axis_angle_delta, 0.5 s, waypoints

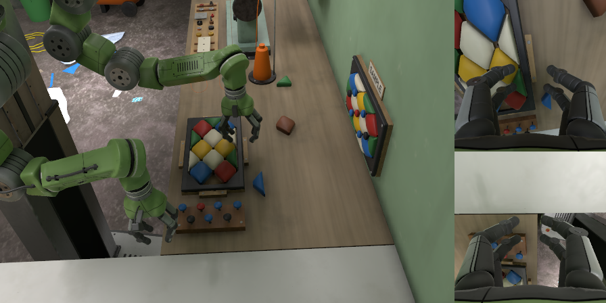R 320 -195 870, 10 0 -100, -98 -16 -10, 34, tips 18 -25 146, 18 25 147, -18 25 147, -18 -25 147. L 468 196 862, 7 -1 -100, 100 1 7, 51, tips 18 34 146, 18 -33 146, -18 -32 146, -18 33 146. Base. Camera 643 -774 1704, -17 72 -68, 98 17 -6

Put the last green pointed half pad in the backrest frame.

right position: 0.0 0.0 0.0; rotation: -0.72 0.69 0.01 0.1; thumb: 0.0 0.0 0.0; index: 0.0 0.0 0.0; middle: 0.0 -0.1 -0.1; ring: 0.0 0.0 0.0
left position: 5.7 19.8 0.2; rotation: 0.71 -0.17 -0.68 20.7; gripper: 5.4; thumb: 0.0 0.1 0.1; index: 0.0 -0.3 0.1; middle: 0.0 -0.3 0.1; ring: 0.0 0.3 0.1
base: 0.0 0.0 0.0
